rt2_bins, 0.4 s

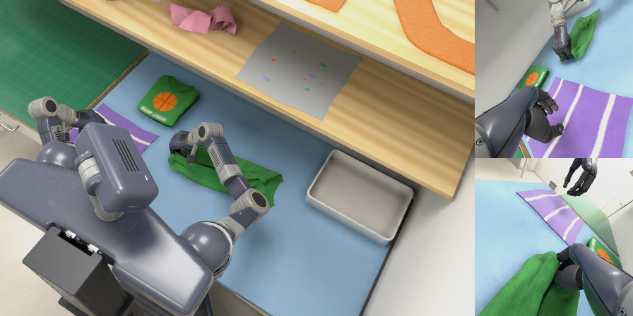R 469 143 814, 0 0 -100, -14 99 0, 0, tips 13 57 117, 23 52 124, 3 51 123, -13 50 122, -27 52 109. L 334 411 902, 0 0 -100, -83 56 0, 27, tips 15 -26 124, 21 -67 125, 4 -68 125, -12 -68 122, -28 -70 110. Base. Camera -202 -395 2224, 47 22 -86, 50 -87 6

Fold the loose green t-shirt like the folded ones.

0 128 126 132 128 128 128 255 128 128 128 128 127 128 128 128 128 128 128 128 128 128 128 128 128 128 128 128 128 184 128 128 128 128 128 128 128 128 128 128 128 128 128 128 128 128 128 128
